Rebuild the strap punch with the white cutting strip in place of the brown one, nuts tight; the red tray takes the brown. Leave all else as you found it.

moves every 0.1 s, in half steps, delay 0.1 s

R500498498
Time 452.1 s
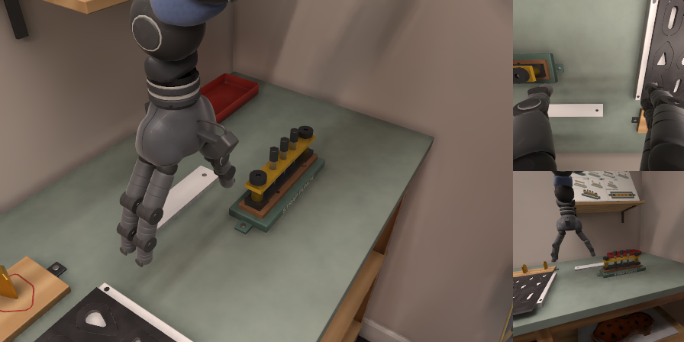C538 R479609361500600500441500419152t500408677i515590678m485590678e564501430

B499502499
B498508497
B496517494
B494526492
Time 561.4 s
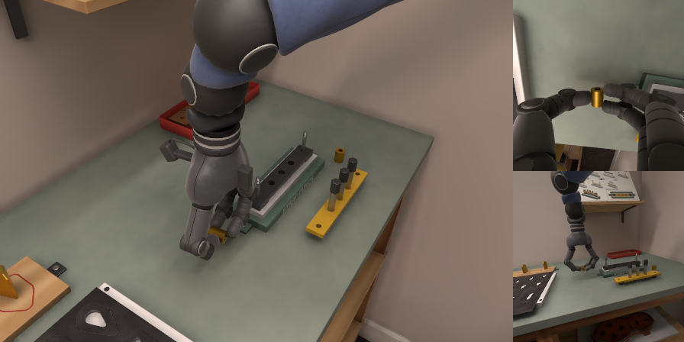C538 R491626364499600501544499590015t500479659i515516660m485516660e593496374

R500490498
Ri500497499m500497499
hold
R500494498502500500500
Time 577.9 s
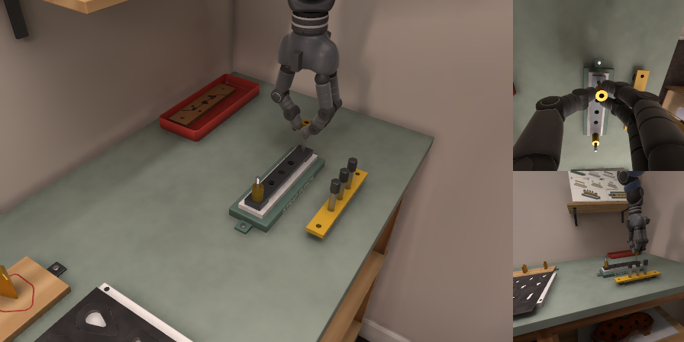C538 R527613426505600497585494447005t500486675i515514677m485513677e622506384

hold
hold
R498496496
hold
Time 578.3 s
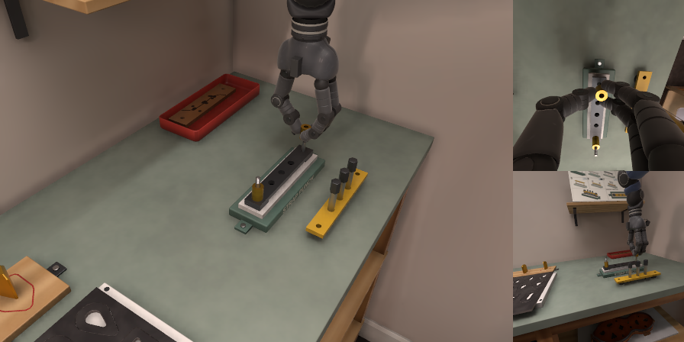C538 R527615426505600497585494447005t500486675i515514677m485513677e622508385

R500500498
R500514498
R500530498
R500534498e493516511
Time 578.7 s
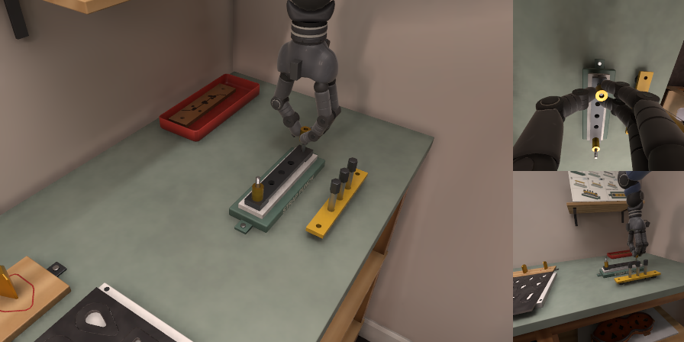C538 R527617426505600497585494447005t500486675i515514677m485513677e622508385

R498528496502500500500t500510496i500491497m500492497
R498514496t500503499i500497499m500497499
Rt500499500i500501500m500501500
Rt500498500i500502500m500502500
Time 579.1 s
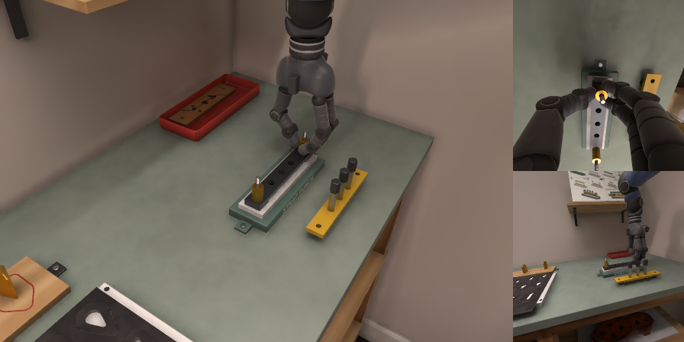C538 R527622426505600497585495447006t500485676i515514677m485513677e622510387

Rt500497500i500503500m500503500
Rt500496500i500504500m500504500
Rt500494500i500506500m500507500
Ri500506500m500507500
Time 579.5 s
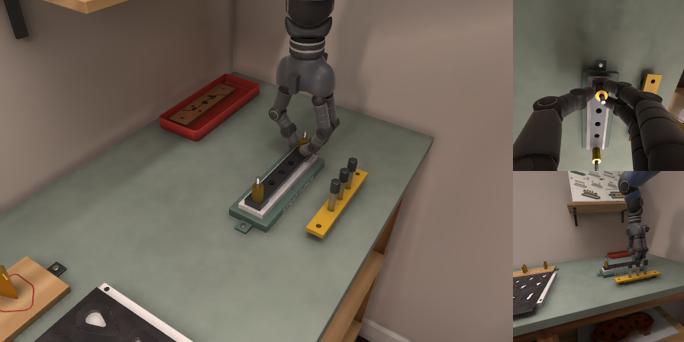C538 R527622426505600497585495447013t500482676i515518678m485517677e622511387

Rt500496501m500504501
Ri500502501
hold
hold
Ri500499500
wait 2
R500476496
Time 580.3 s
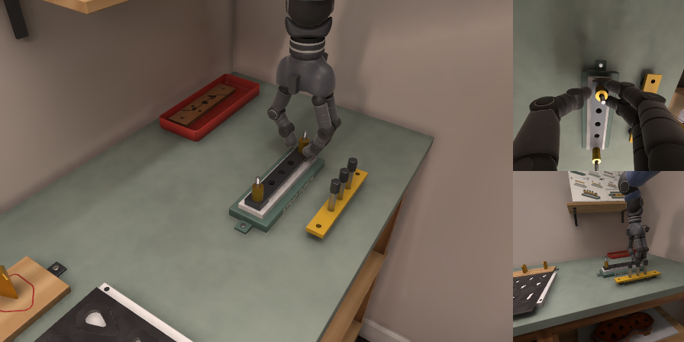C538 R527622426505600497585495447023t500477677i515522678m485522678e622511387

R501452494t500499500i500501500m500501500
R504424486
R511412475t500496500i500504500m500504500
R526436447t500496500i500504500m500504500e539472476
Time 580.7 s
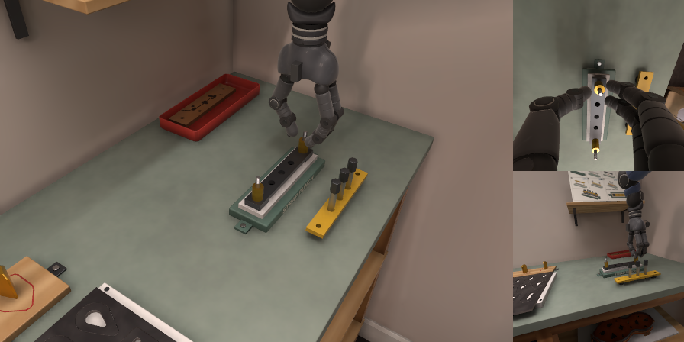C538 R528614425505600498585495447024t500476677i515523678m485523678e623507384

R539474418500500502500e564488485
R549498405t500494500i500506500m500506500e577504493
R549508405500500502500t500497500i500503500m500503500e575514496
R542526412500500502500t500493500i500507500m500507500e564522501
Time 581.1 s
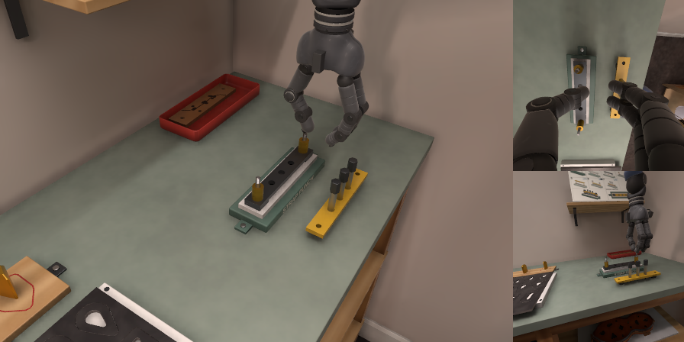C538 R535606411503600498585496447033t500472677i515527678m485527678e636503380

R535544425
R522558452
R508564479500500500500t500499500
R501550494
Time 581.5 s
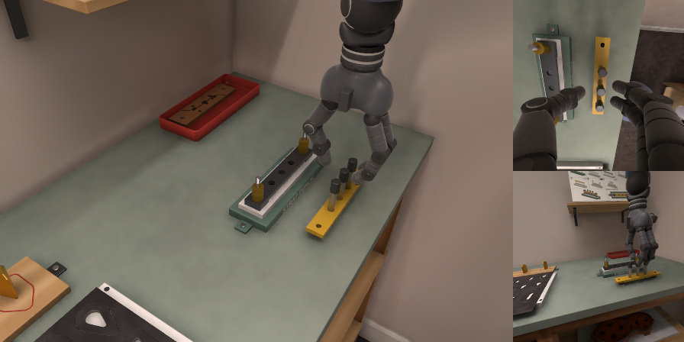C538 R542615396502600499585498447046t500465677i515533678m485533678e646508381

R500532496
R500512496
hold
hold
